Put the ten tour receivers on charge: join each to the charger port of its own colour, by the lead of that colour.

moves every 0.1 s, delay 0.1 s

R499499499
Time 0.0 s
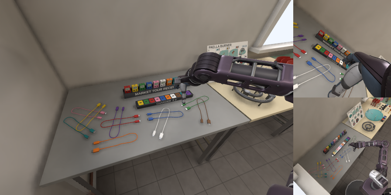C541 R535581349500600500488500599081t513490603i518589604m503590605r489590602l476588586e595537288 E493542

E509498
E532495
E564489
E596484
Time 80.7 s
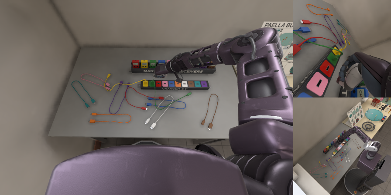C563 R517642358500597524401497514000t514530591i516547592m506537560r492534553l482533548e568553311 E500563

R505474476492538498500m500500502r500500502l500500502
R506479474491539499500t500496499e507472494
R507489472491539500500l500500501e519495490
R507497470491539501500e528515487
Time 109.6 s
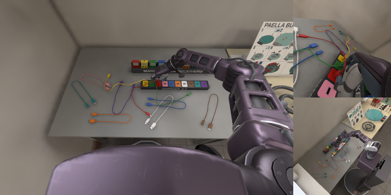C563 R516643352495600495400495502016t515519591i514560591m505536561r491534554l482533548e572573305 E500563

R499470495501500500500t500502500i500499501l500500501e515478499
R500467488503500500500i500497500
R499469478503500500500l501500501
R499474472503500500500i501497500
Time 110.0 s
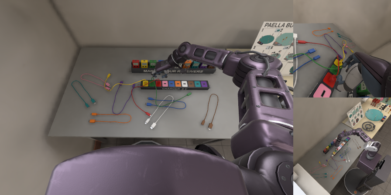C563 R517633351495600497400495502014t515522591i514560592m505536562r491534556l481533549e577565304 E500563

R499484479502500500500i500498500
R499494490i500499500
hold
hold
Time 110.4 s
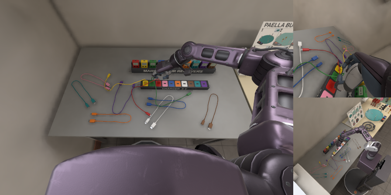C563 R516626344495600500400495502012t515522591i514557592m505536562r491534556l482533550e584560301 E500563

hold
hold
R490506511499500500500t500502500i500499500
R480514523498500500500t500502499i501497499r500500499
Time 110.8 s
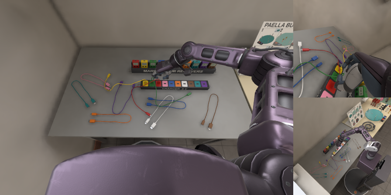C563 R516626343495600500400495502012t514522591i514557592m505536562r491534556l482533550e584560301 E500563

R474524529496500500500t500502500i500497500
R475528527496500500500t500502499i500497499
R483526515t500501500i500499500e467518510
R493521501t500501499i500498499
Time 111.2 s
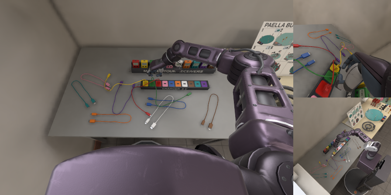C563 R507635354494600494400494502008t515525590i515554591m505536562r491534555l482533550e567569308 E500563

R499516493t500499500i500500501
R500514491
R499510495t500500501
R499507498
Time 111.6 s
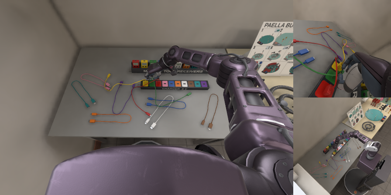C563 R506642352494600495400494502008t514524590i515554592m505536562r491534555l482533550e566572308 E500563

hold
Rm500500501
hold
R499501498m500500502
hold
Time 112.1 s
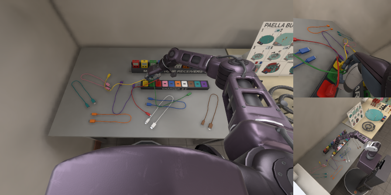C563 R506643353494600495400494502007t514525591i515554592m506536562r491534555l482533550e566573308 E500563

Rt500504500i501494500
R499502498m500501501
R499503498t500504500
hold
R499503499t500502500
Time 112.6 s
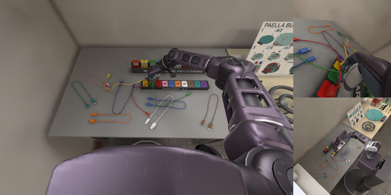C563 R506643352494600495400494502001t514529591i516549592m506537561r491534555l482533550e566573308 E500563

R499504499t500501498i500495498
R500504499t501511493i502487492m500500499r500500498l500500499
Rt502518489i504481487m500500497l500500498
R500503499t502516491i503484490r500500498
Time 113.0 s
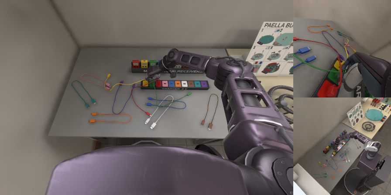C563 R506644352494600495400494502000t515530590i516546591m506537560r491534554l482533549e565574308 E500563

R500504498t501513493i502486492m500500498r500500498l501500498
R501506498t501508496i502490495m500500498r500500498l501500498
R501508498t500503499i500495498m500500498r500500498
R501508499t500502499m500500498r500500498l500500498
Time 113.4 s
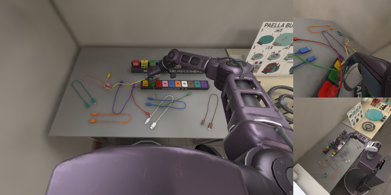C563 R506645353494600495400494502000t515531589i516546591m506537556r492534552l482533547e565574308 E500563

Ri501495498m500500498r500500498
R500507499t500504499i501494498r500500498l500500498
Rt500507498i502492497m500501498r500501498
Rt500508497i502491496l500501498
Rr500501498
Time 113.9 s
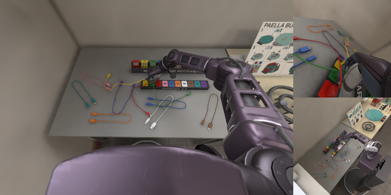C563 R506645353494600495400494502000t516530589i517546591m506537554r492534549l482534544e565575308 E500563

R500506498
R500503498t499503500i498497498m500499503r500500502l500500501
R500500498t498496502i497505500m500500505r500499506l500499503
R500499499t499492502i497511501m500498507r500499505l501498506
